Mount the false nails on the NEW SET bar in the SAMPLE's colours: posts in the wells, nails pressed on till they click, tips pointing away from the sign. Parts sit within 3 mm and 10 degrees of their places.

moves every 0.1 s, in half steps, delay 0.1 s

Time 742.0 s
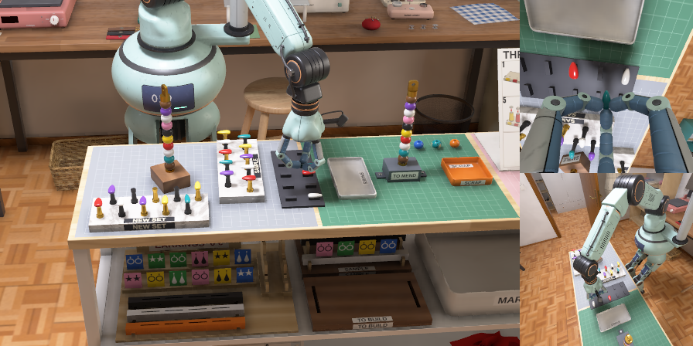C532 R523716602501600500475500403008t500487632i511506632m491505632e478612663

R423496434500466500500i497497498
R423500434500464500500
R425500434500462500500
R427500436500462500500
R429502439500464500500m502499499
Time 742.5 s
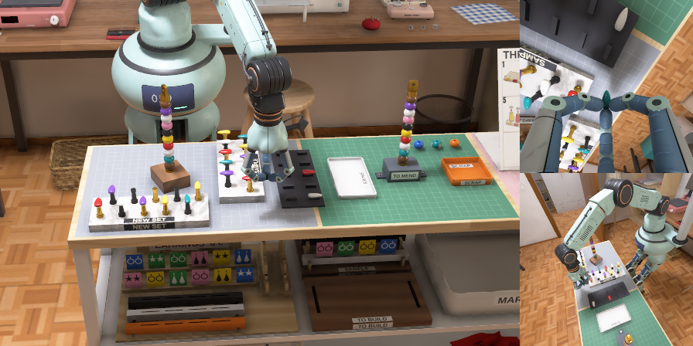C532 R502715584500600501509501400008t500487632i511506632m491505632e467618655

R431500441498464500500i496496497
R433500443498464500500
R431500445500464500500i497497498
R427502448500462500500
R423502454500462500500
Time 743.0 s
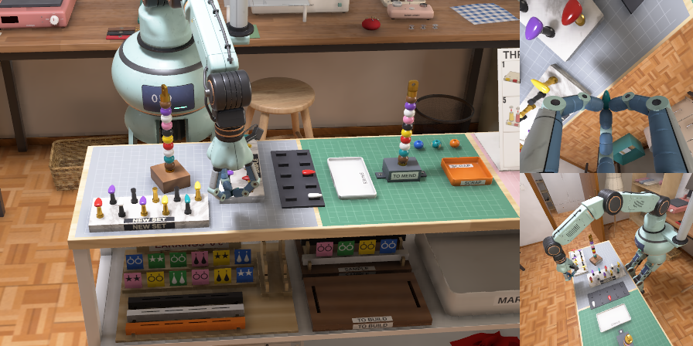C532 R483715568501600501543501410008t500487632i511506632m491505632e458630647

R419500464500464500500i496496497
R412500482498464500500
R410500500498464500500
R411498524500464500500
R415498546500464500500
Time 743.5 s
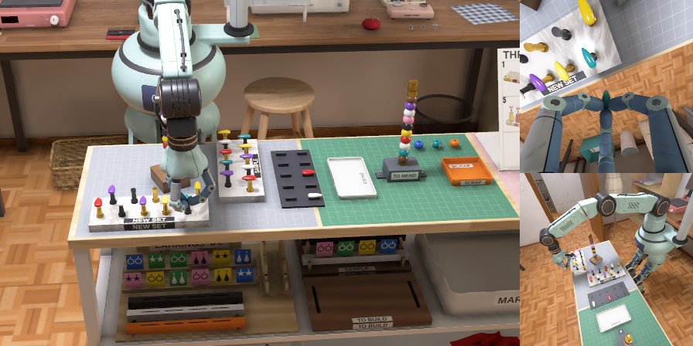C532 R459715563501600500571500430008t500487632i511506632m491504632e445626646

R423498562500466500500
R425500570500468502500
R433502567500472502500
R443506559502476500500
R453510547502482500500i497497497m501500500
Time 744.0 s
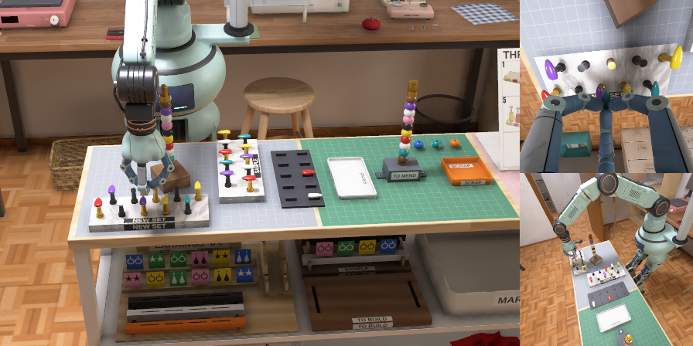C532 R438715580500600499589500454008t500487632i511506632m491504632e436606654

R465516533502488500500i497497498
R482520520m500500501
R496520506
R500516500
R500512498
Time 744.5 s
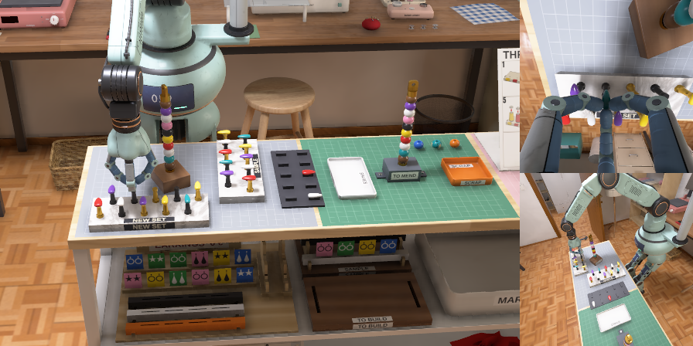C532 R432720586500600501592500461008t500487632i512506632m491505633e434605655

hold
hold
hold
R500504500500498500500
R500510500
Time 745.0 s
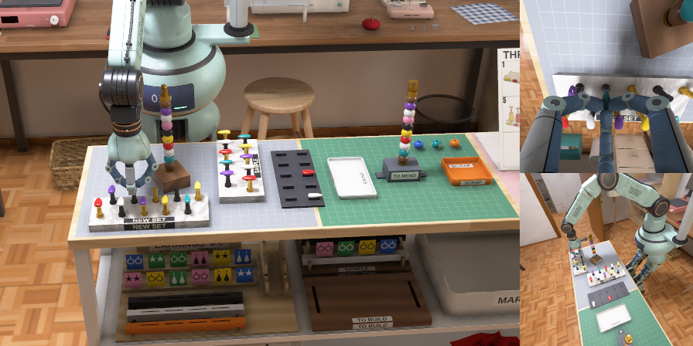C532 R432721586500600501592500461008t500487632i512506633m491505633e434606654

R500510498
R500506498
R500504500
hold
hold
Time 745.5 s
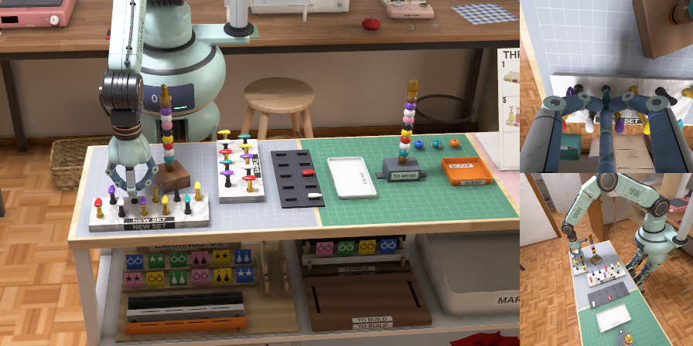C532 R432723585500600501592500462008t500487632i512506633m491505633e434607653

Rt500502498i498498498m500499499
R500502500t500501500i499499500m500500499
Rt500499500i501500500m499501500
Rt500497500i503501500m497502500
Rt500495500i505503500m495503501
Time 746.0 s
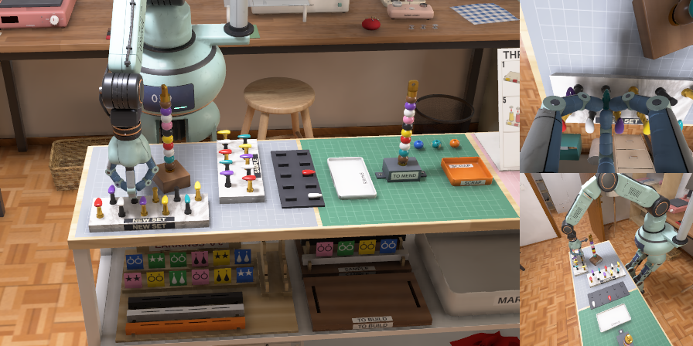C532 R432723585500600501592500462011t500486632i512506632m490505633e434607653

R500500500t500494500i505504500m493504500
R500494500t500497500i503502500m495503500
R500488502i501501500
R498488508
R496492512
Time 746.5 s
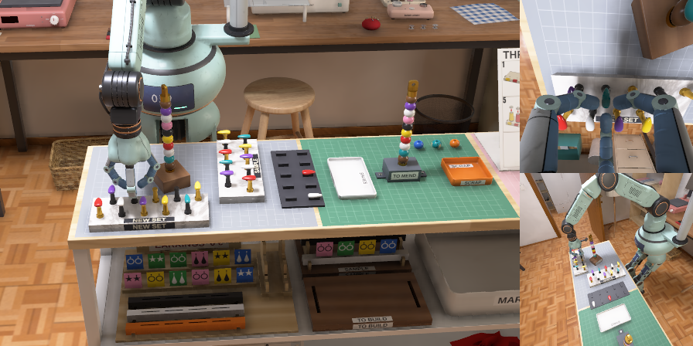C532 R432721586500600501592500462022t500481632i517509632m483509633e434606654

R498496510
R500498504
hold
hold
Rt500505500i496498500m505498500
R500500498498502500500
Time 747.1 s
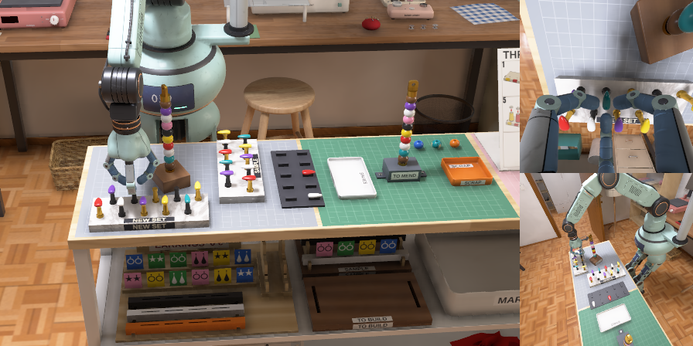C532 R432721587500600501592500462021t500482632i516509633m484509633e434605655

Rt500505500i496498500m505498500
R500500500500502500500t500504500i496498500m505497500
Rt500504500i496498500m505497500
R500500500500502500500t500504500i496497500m505497500
Rt500504500i496497500m505497499
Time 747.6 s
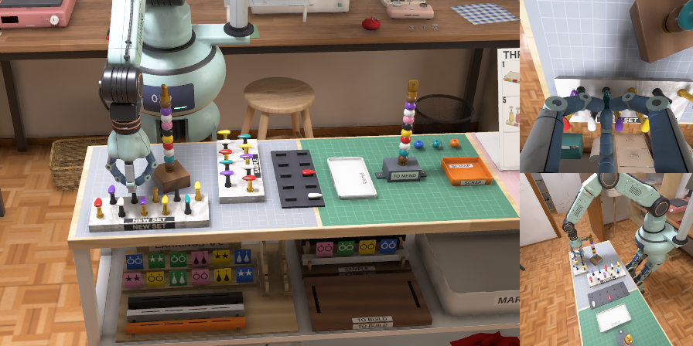C532 R432721587500600500592500460005t500489632i510506633m492505633e434604655

R500500500500502502500t500504500i496497500m505497499
R500506500t500504500i495498500
R502512500t500501500i499500499m501499499
R500516500t500503498i496498497m504497497
R500520502
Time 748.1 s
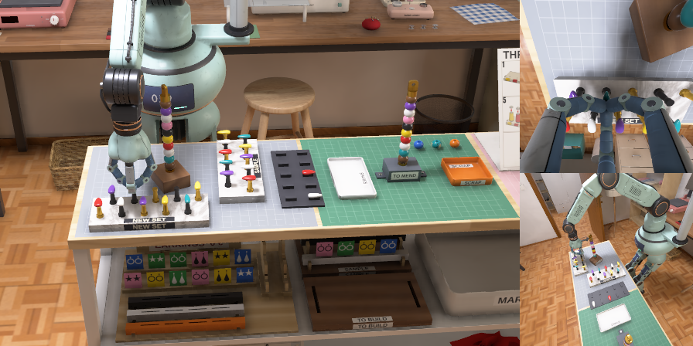C532 R432722587499600500591500459000t500492633i508504633m494504632e434605655

R500524502t500510493i486492489m514492489
R500528502t500517486i477487478m522487478
R500528502500502498500t500521482i473485471m526485471
R500524502502504498500t500520484i474486473
R500512502502502500500m525485473
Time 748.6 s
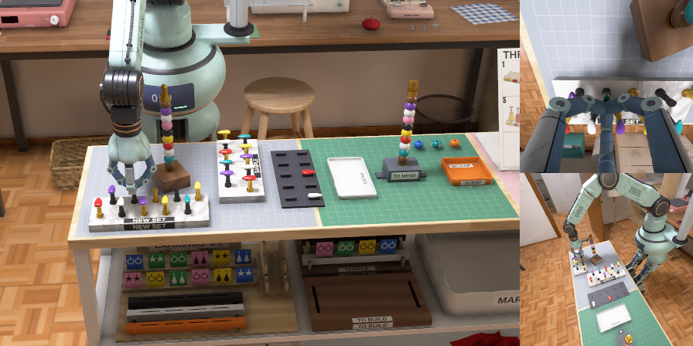C532 R432723587500600499591499458000t500493630i506503630m495503630e433606654

R502500502
R502500502
Rt500520483i474486472m525485471
hold
R500502500
R500500500t500519483i475486472
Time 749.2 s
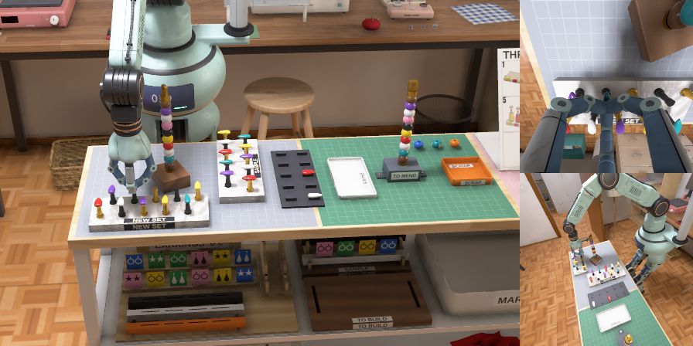C532 R432722587500600499591500458000t500494631i506503632m496503631e434605655

R500496500t500511489i483491482m517490482
R500488500t500495498i501501495m498500495
R500478498t500482501i515510501m483509501
R500474492500502500500t500481502i516511502m482510502
R503476470500504500500
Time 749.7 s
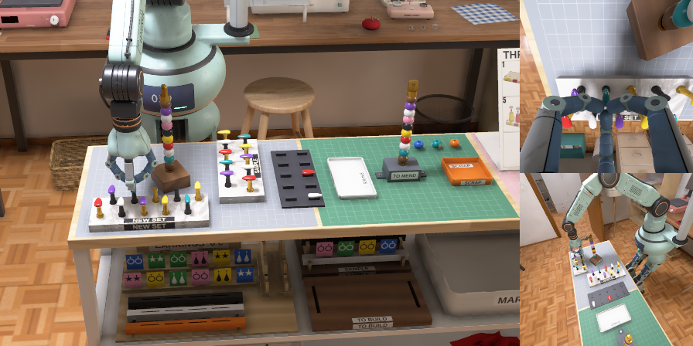C532 R432718587500600499590500457022t500480632i516509631m484509631e434603656

R507484446500504500500
R509492432500504500500
R513498428500506500500
R527500439500506500500i501500500
R543502459500506500500
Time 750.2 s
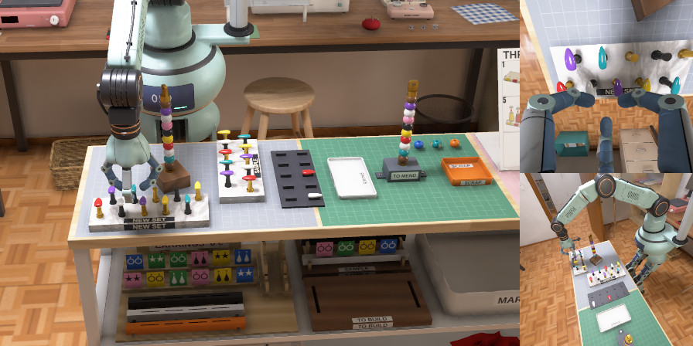C532 R436715570500600500588500453036t500474633i522513633m477513632e436617649

R566500481498508500500
R588500498498510500500
R598500514498510500500
R601502526500510500500
R601500532500512500500
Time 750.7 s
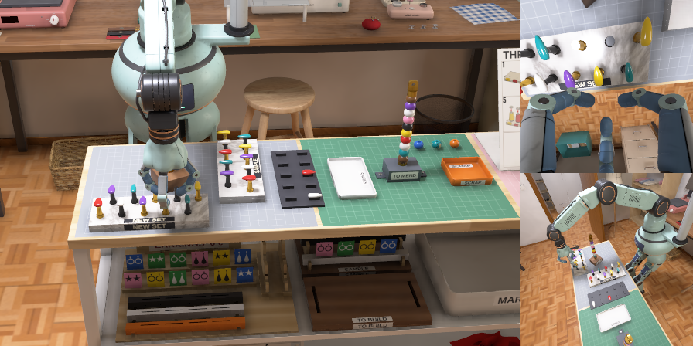C532 R459715571500600500584500445036t500474633i523513633m477513632e447618649

R599500536500512500500
R597498540500512500500
R597500544500512500500
R595500548500512500500
R593500552500512498500
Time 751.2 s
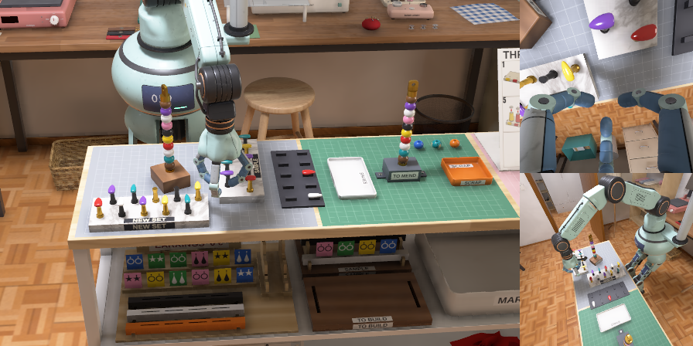C532 R486715582499600499577500436036t500474633i523513633m477513632e461613655

R589500558500512498500
R583500562500512500500
R581500566500512500500
R581500568500512500500
R579498572502510498500
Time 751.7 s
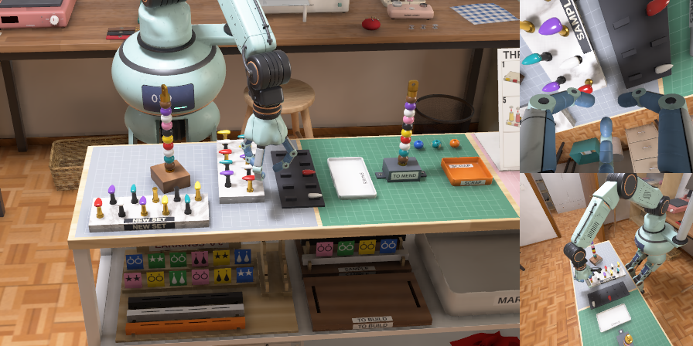C532 R510715600499600499568500427036t500474633i523513633m477513632e472607663

R577500574502510498500
R575506572500510500500
R571512569500510500500
R563526559500508500500
R547538545502506500500
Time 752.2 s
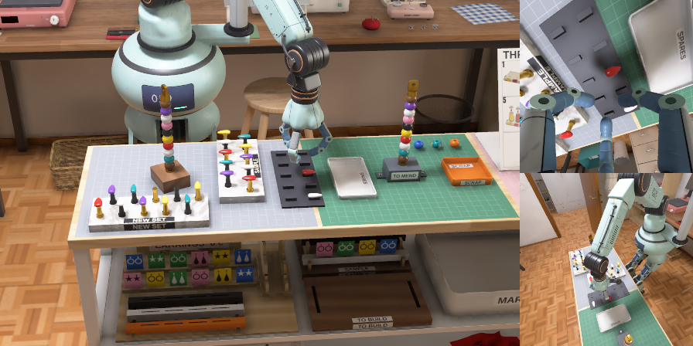C532 R530718619499600499561500421036t500474633i523513633m477513632e483605671

R529546529502504498500
R514546512500502498500
R506538504
R502528502
R500516500
